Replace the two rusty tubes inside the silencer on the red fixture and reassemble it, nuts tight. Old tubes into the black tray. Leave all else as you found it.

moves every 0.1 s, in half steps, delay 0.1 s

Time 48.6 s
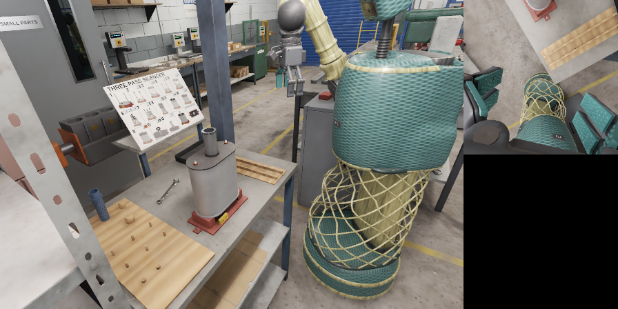C529 R543560463499600500487500599112e574476576

hold
R502500504
R508504516500504500500
R517508533500510500500e507496533
R529514555500516500500e507498553
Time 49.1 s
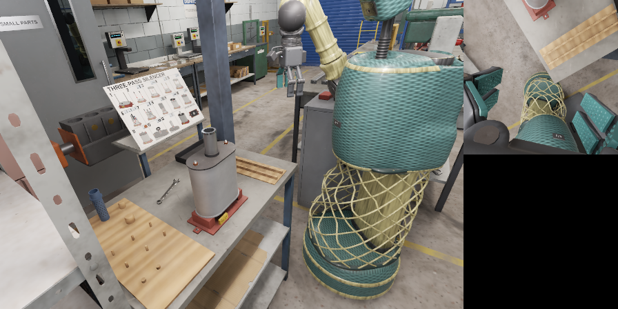C529 R545561467499600500491500600112e575475580

R537518571500518500500e514498568
R543522575501520498500e516498575
R546524575501520498500e516500572
R543524565501518498500e516502565
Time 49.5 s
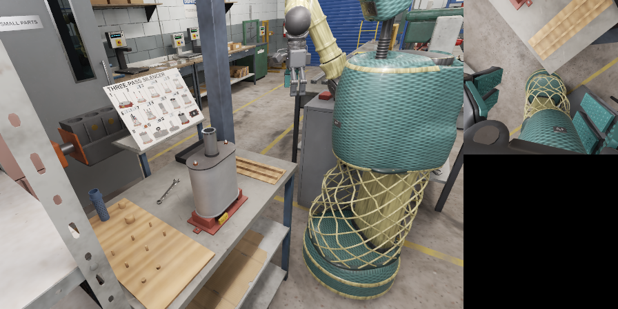C529 R553565481499600500504500600112e577475591

R533518550500514497500e513502550
R520510530501508498500e507502530
R509504512
hold
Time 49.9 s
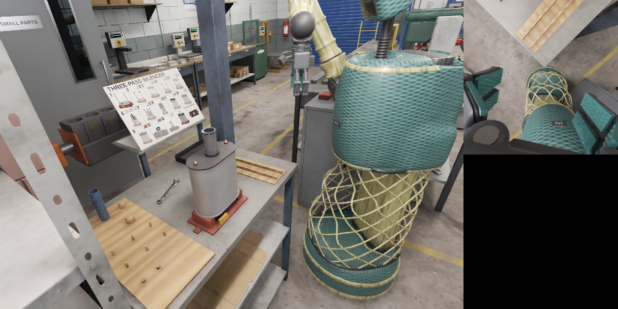C529 R559569491500600500513500599112e580475603

hold
hold
hold
R500494497e500494500
R500484497e500484500
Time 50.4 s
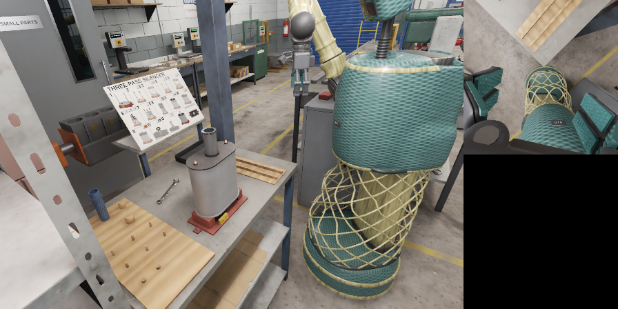C529 R559569491500600500513500599112e580476603

R500472500e499470502
R502462501e500460503
R500452500e503458502
R501450498e505460504
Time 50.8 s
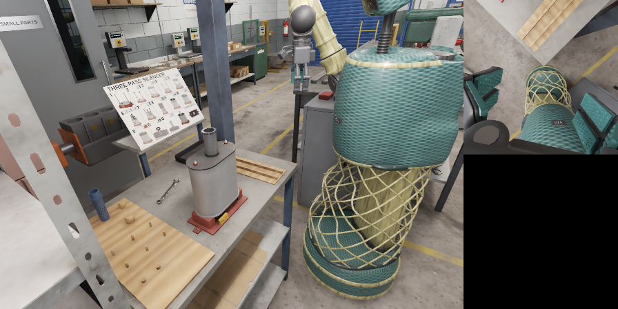C529 R559563491500600500513500599112e580470603

R501456498e503462502
R500464500e500462500
R500464500e499462502
R500464500e499462502
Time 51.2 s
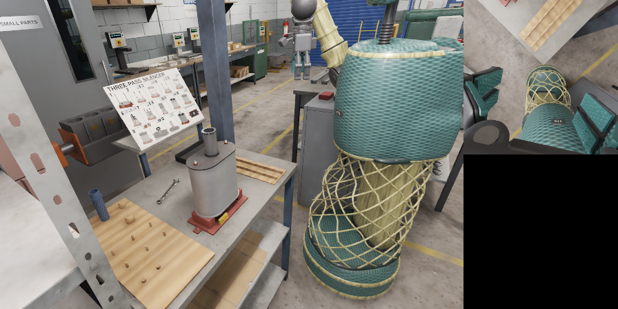C529 R559553490500600500513500599112e581461603

R500460500e502460501
R501462498e500460500
R501462498e499460502
R500462500e499460502
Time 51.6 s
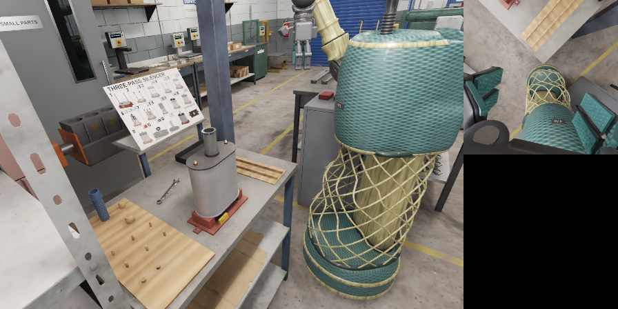C529 R559544490500600500513500599112e581452603

R500458500e502460501
R500462500e500462500
R501464498e500462500
R501462498e500462500
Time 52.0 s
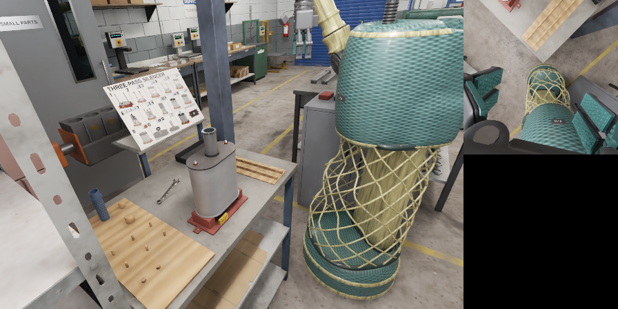C529 R559535491500600500513500599112e581444603

R500462500e499462502
R500468500e497462500
R500480500e496468499
hold
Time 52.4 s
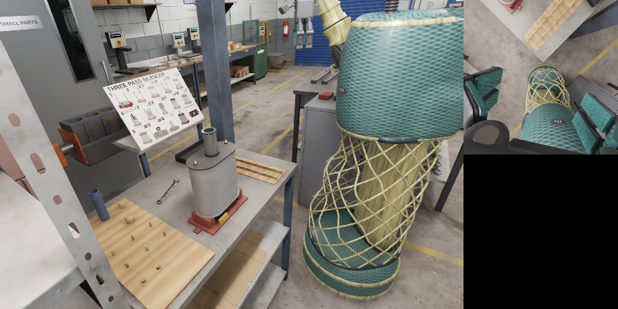C529 R559528491500600500513500599112e580435603

hold
hold
hold
hold
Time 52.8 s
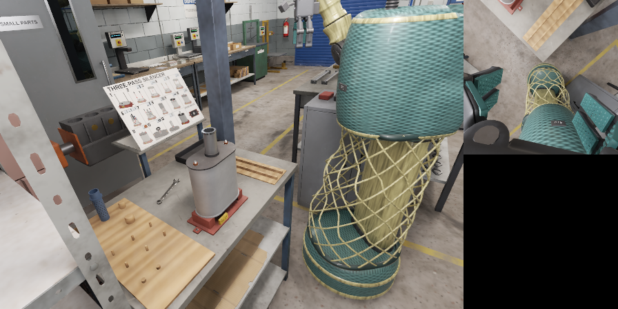C529 R559527491500600500513500599112e580434603

hold
B500500505
B500500514
B500500523
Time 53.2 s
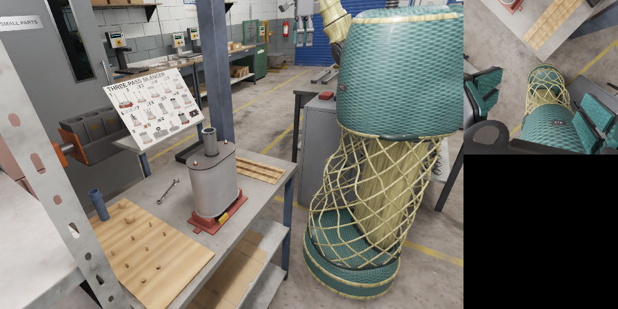C529 R559527490500600500512500599112e579434601

R501500496 B500500531
B500500539
B500500547
B500500554
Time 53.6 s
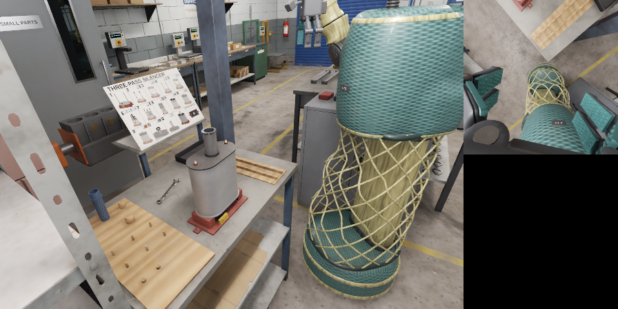C529 R563527480500600500503500600112e573433594

B500500560
B500500566
R502500497 B500500571
B500500574
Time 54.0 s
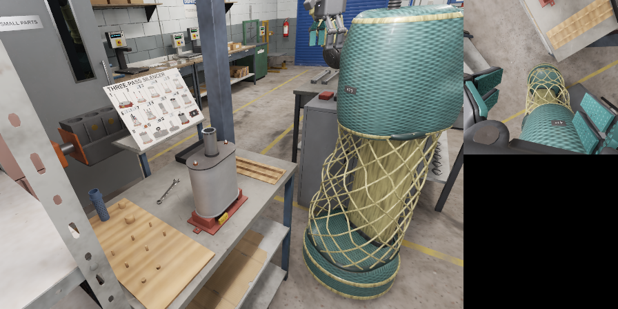C529 R574527460500600500482500598112e559433570

B500500577
B500500580
B500500581
B500500580
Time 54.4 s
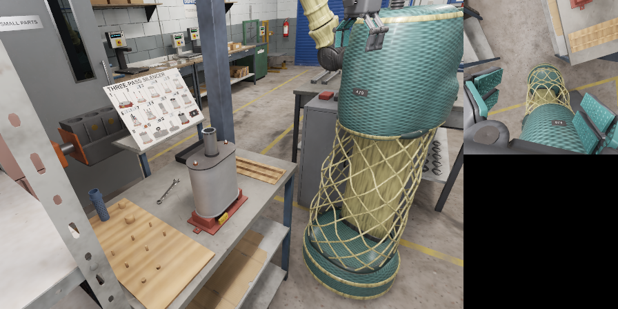C529 R589527443500600500462500592112e552433551

B500500579
B500500577
B500500574
B500500570
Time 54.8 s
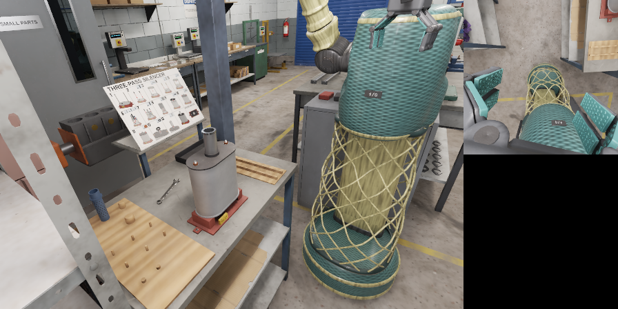C529 R614527426500600500438499579112e549433517

B500500566
B500500560
B500500553
B500500545
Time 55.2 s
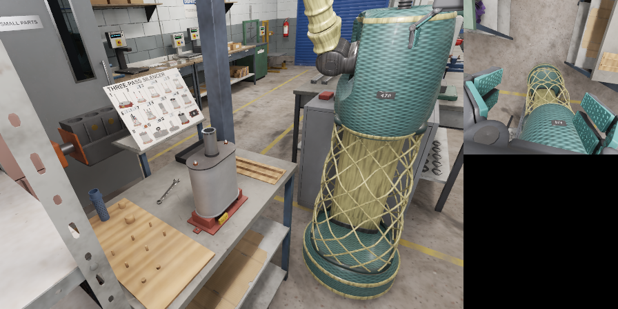C529 R634527419499600500424499565112e553433496

B500500538
R497500500 B500500530
B500500521
B500500513
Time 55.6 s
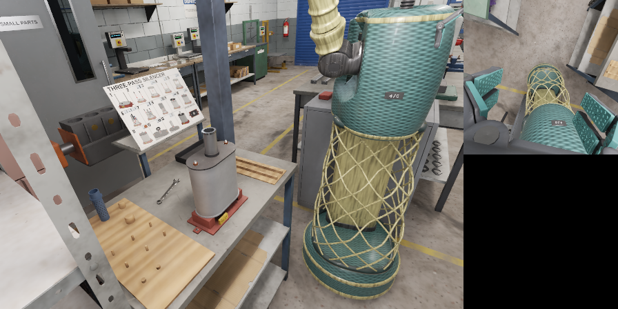C529 R645527416499600500418499557112e556433486

R499498502
hold
hold
hold
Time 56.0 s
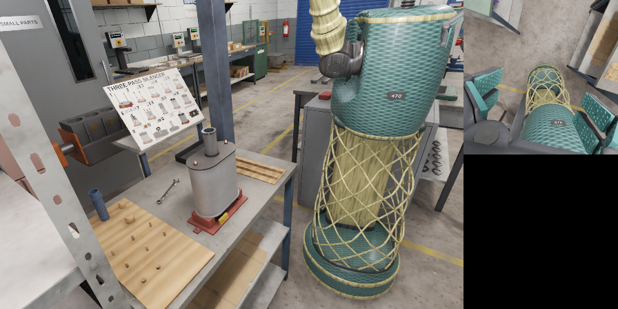C529 R647527416500600500417500555112e556433485

hold
hold
B504500500
B509500500
B514500500
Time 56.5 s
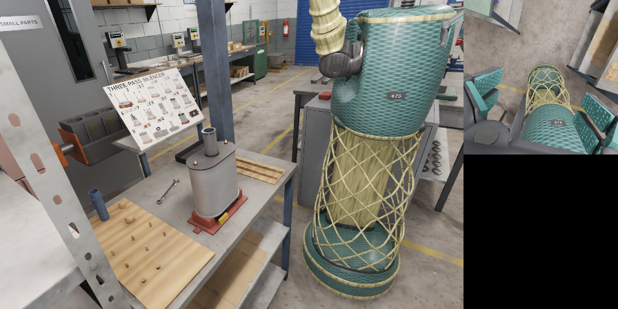C529 R647527416500600500417500555112e556433484

B520500501
B526500501
B531500500
B536500500
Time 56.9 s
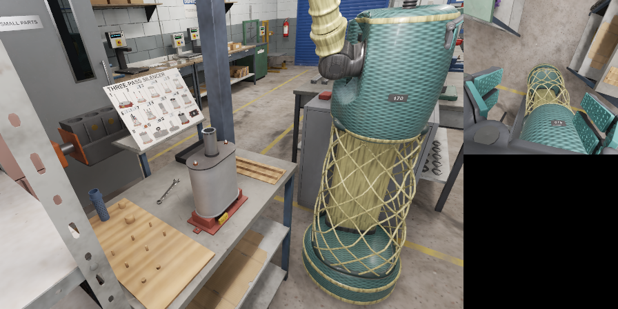C529 R644527407500600500417500555112e553433476

B541500501
B546500501
B550500501
B554500501
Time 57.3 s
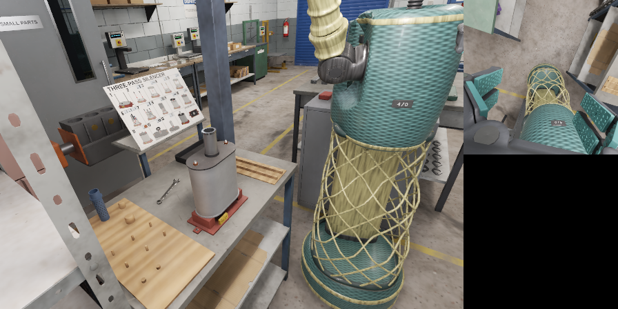C529 R638527388500600500417500555112e546433453

B557500501
B561500501
B564500501
B566500501
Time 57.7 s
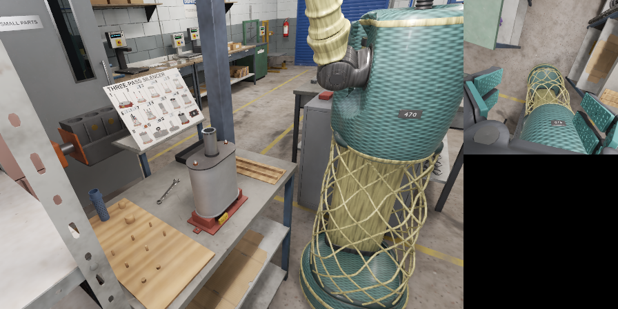C529 R631527367500600500416500555112e539433435

B568500501
B570500501
B572500501
B572500501
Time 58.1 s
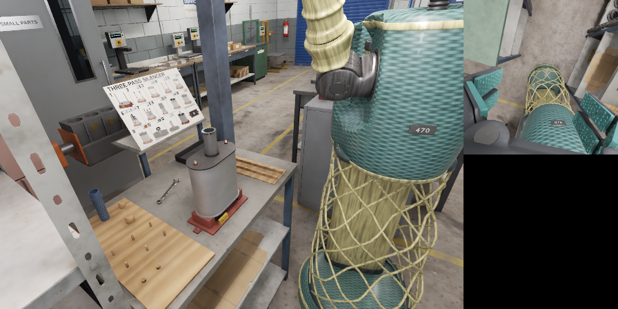C529 R620527334500600500416500555112e527433398

B572500501
B572500501
B572500501
B571500501
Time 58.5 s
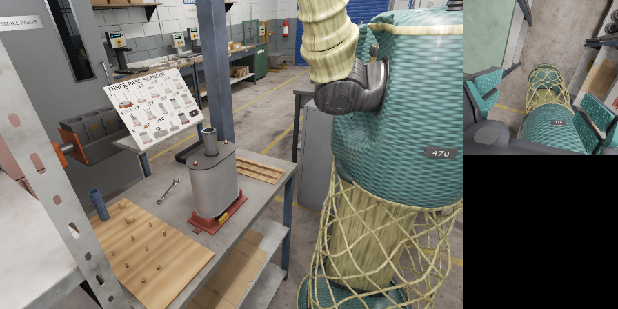C529 R610527304500600500416500554112e517433367

B569500501
B567500501
B565500501
B562500501
